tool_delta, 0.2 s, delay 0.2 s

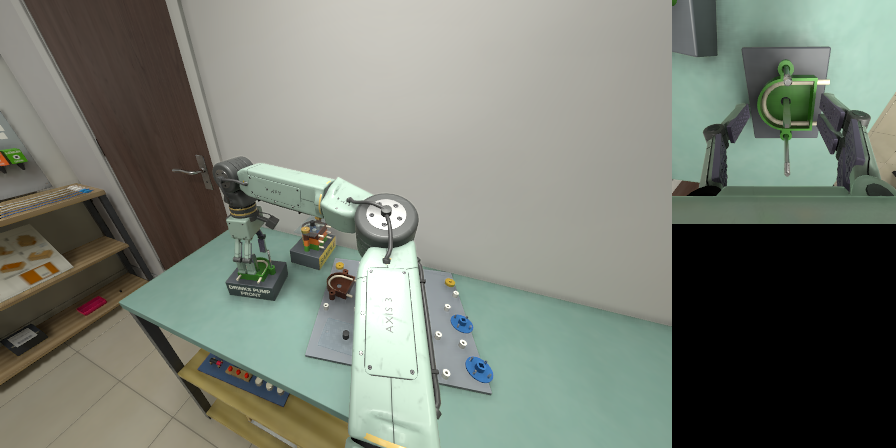R -229 412 494, 0 100 0, -17 0 -98, 82. Base. Camera 1315, 0 52 86, 100 0 0

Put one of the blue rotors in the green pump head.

R530491429500500506460 B500500500
